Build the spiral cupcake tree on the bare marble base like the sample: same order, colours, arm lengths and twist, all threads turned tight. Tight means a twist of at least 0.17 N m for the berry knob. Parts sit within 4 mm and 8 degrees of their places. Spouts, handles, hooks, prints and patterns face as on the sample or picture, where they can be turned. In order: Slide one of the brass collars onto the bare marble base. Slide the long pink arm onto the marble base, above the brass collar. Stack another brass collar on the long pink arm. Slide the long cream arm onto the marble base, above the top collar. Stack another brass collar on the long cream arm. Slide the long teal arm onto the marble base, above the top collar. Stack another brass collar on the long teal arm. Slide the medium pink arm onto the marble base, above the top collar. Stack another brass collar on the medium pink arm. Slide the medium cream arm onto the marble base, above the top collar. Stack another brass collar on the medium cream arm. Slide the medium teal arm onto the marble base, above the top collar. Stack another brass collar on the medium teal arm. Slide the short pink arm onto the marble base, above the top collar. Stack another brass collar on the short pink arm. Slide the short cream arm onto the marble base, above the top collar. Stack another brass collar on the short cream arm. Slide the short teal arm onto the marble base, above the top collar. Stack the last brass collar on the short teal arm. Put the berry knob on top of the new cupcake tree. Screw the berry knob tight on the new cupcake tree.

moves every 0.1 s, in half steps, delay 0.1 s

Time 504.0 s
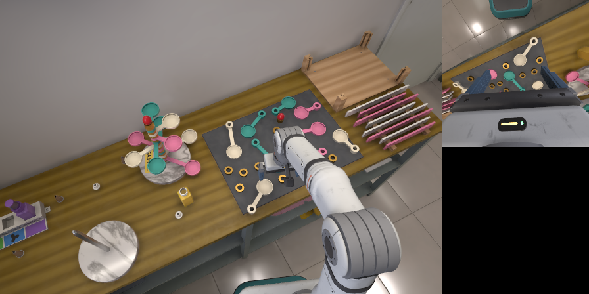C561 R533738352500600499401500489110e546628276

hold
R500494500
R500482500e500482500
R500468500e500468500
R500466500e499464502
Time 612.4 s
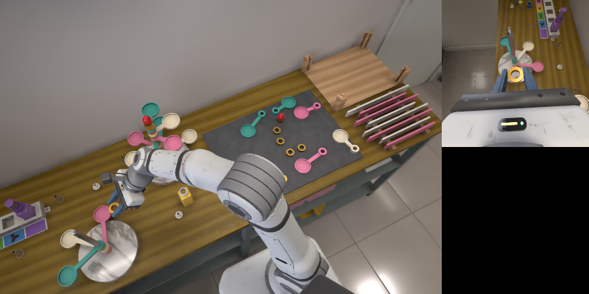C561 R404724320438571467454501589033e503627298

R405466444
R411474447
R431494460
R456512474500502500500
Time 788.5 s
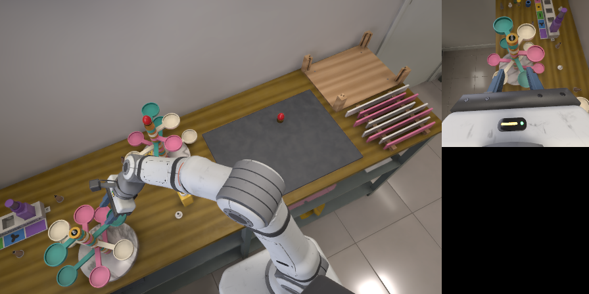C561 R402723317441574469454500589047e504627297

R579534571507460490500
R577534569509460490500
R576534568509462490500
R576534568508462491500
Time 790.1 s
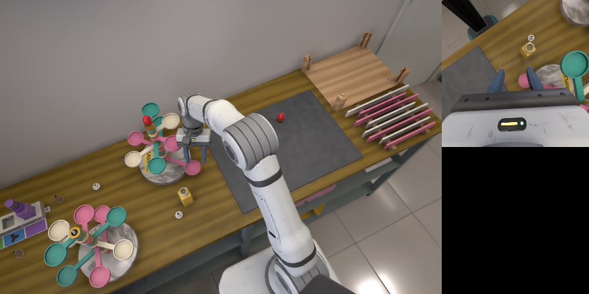C561 R462747370498591459400499504047e505641331

R583524572513460501500
R583524572513462501500
R583520572511462502500
R586518572511462502500
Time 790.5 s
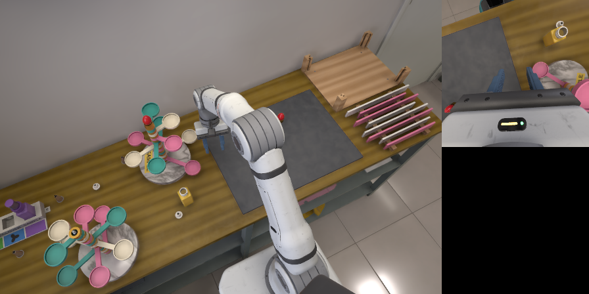C561 R479752385507594467403499478047e510644337

R588518573510460504500
R585518573512460505500
R585516573512460505500
R586516575512462505500
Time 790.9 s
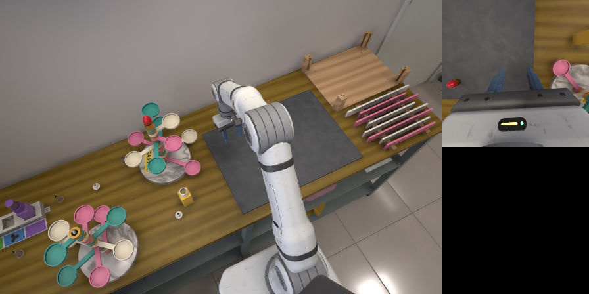C561 R496756399512597477412499453047e516646342

R586514575510462507500
R585514576509462508500
R586516575509462508500
R586516575509460508500
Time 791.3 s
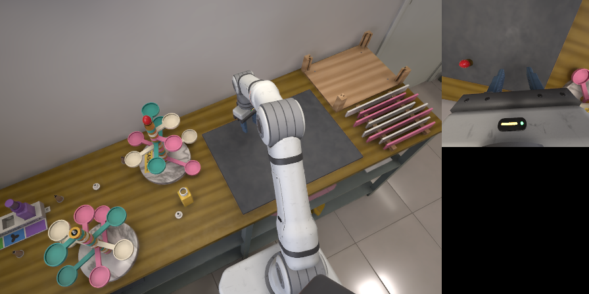C561 R515760416511599488430499429047e524650348

R586518575509460508500
R585520576508462509500
R583528575506462511500
R582534573505462510500
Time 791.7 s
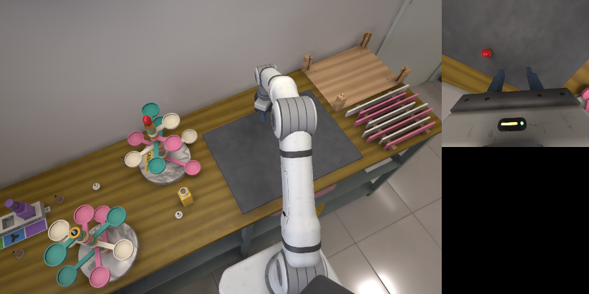C561 R532764431507600495451499413047e534656355

R574546567505466510500
R563554556505472507500
R539556535503482505500
R516548515
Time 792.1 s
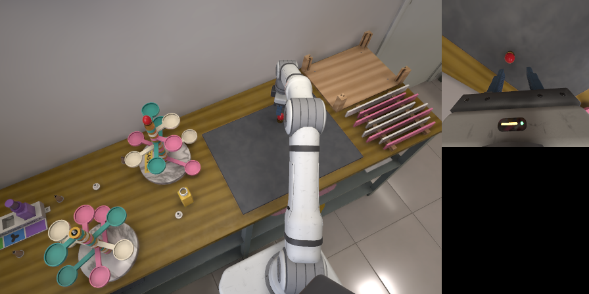C561 R547772445501600499473499404047e543669364

R503534503
R500522500
hold
hold
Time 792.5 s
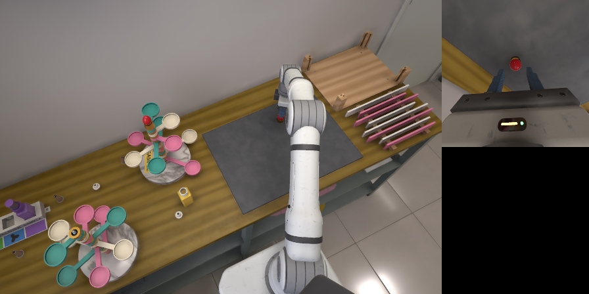C561 R549780447499600499477499403047e545675367

hold
R499500499
hold
R499508499
R499524499
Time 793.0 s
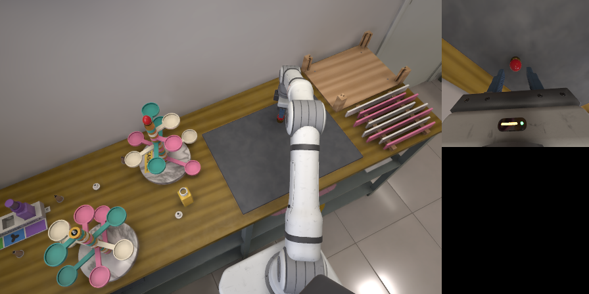C561 R549780447500600500476500403047e545675367

R499540499500498500500
R499548499
R500548500
R500548500
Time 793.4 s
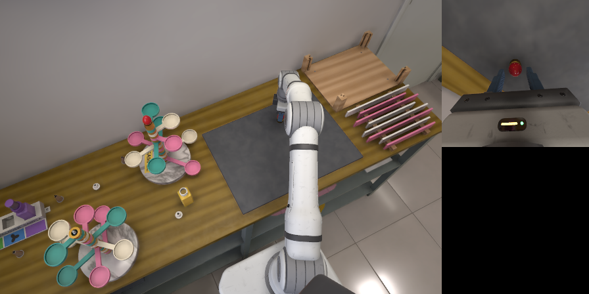C561 R548787447500600500477499403047e545678368

R500540500
R500530500
R500514500
R500506500
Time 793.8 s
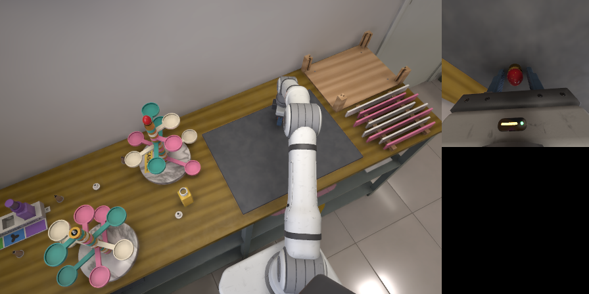C561 R548796447500600499477499403047e545683371

hold
R501500499500500500480
hold
hold
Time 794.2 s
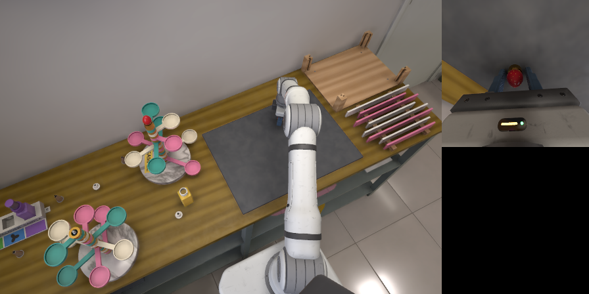C561 R548796446500600499477499403039e545684371

hold
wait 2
R500476500500500500497
R497454497
R478434483500490500500
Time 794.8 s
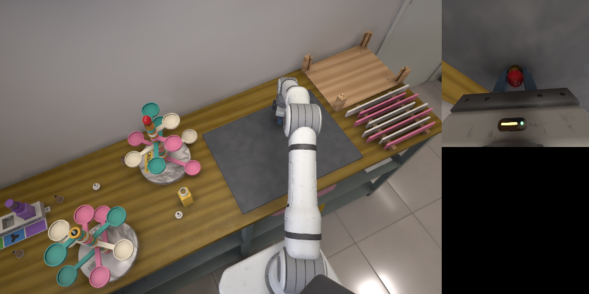C561 R548795446500600499477499403030e545683371

R455432463500480500500
R435432447500468500500
R423438436500462500500
R417446431500460500500
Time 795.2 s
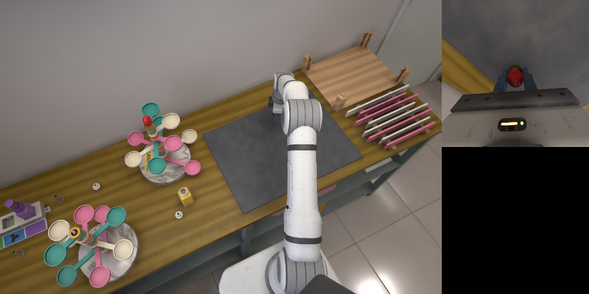C561 R541782441500600500489500401030e541670364

R413448430500460500500
R413450430499458499500
R414450431499458499500
R416454432500458500500
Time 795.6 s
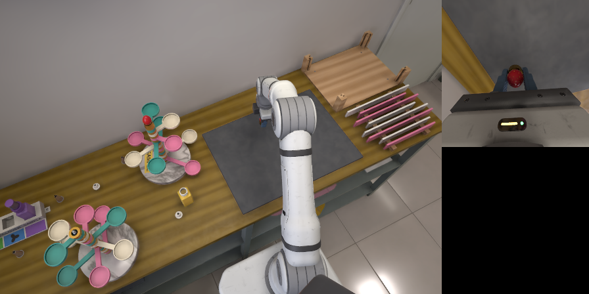C561 R526773428500600500514500401030e532655354

R414454431499458501500
R414454431499458501500
R413454433499458501500
R413456433500458500500
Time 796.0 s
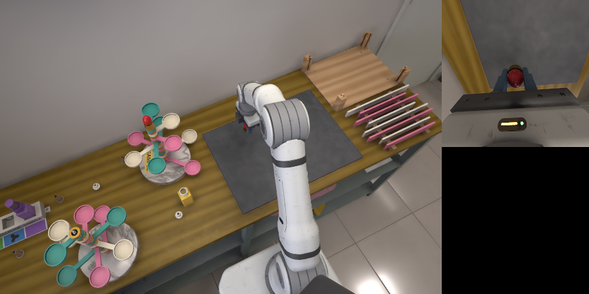C561 R509764415500600500542500409030e524645343

R414456431500458500500
R416458432500460500500
R416458432499460499500
R416458435499458499500
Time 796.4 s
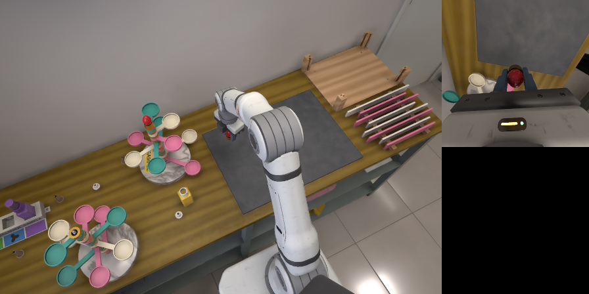C561 R490754399500600501569500427030e517637332

R416456435499458501500
R416456435499458501500
R417458434500458500500
R414458434500458500500
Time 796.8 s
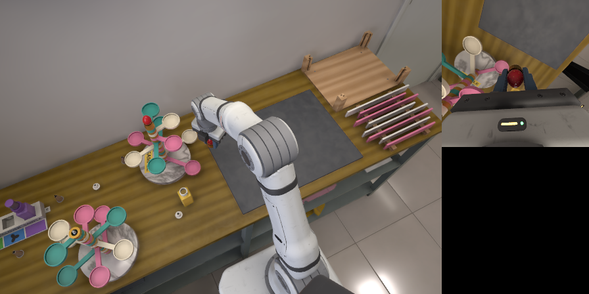C561 R475747388500600500585500447030e513633321

R416456432500458500500
R416454432499458501500
R416456432499460501500
R414456431499460501500
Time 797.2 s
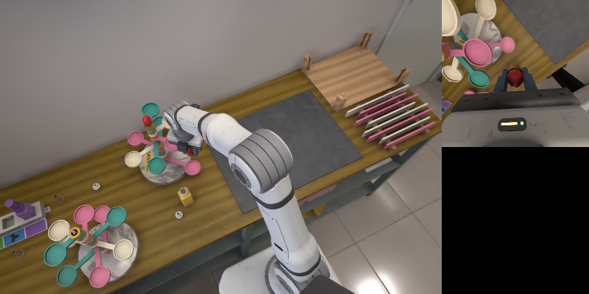C561 R457737373501600501597499477030e508630312

R414456428500460500500
R412454427500460500500
R415454427500460500500
R415456427499462501500
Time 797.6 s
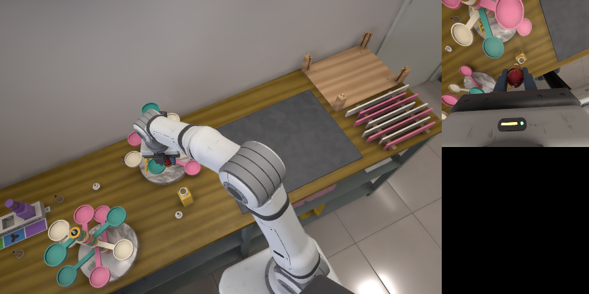C561 R439728359501600501600499505030e504629305

R415456427499462501500
R414456425499462501500
R414458425500460500500
R415462424500460500500
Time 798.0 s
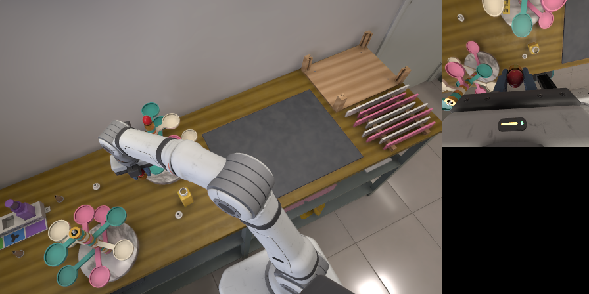C561 R425720346500600501596500528030e499630300

R415464424499460499500
R414464423497460500500
R414468423499460501500
R415474424499460501500
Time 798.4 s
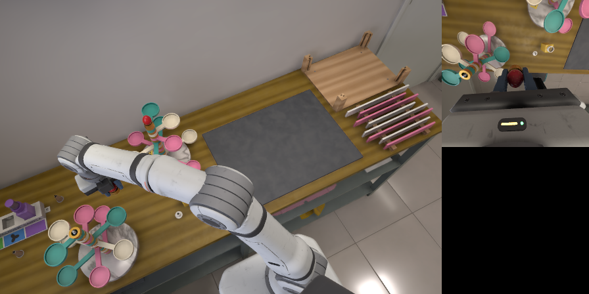C561 R405712329501600500583499556030e490633296

R418478424500460500500
R420488428500458500500
R423500431500458500500
R434520438499460501500
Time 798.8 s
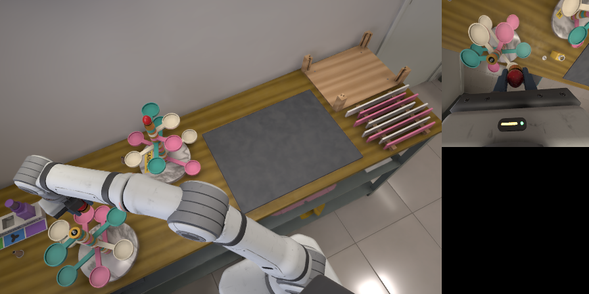C561 R391707316500600500566499575030e479640292

R446538449499462501500
R467550468500472500500
R484548485500484500500
R496536496
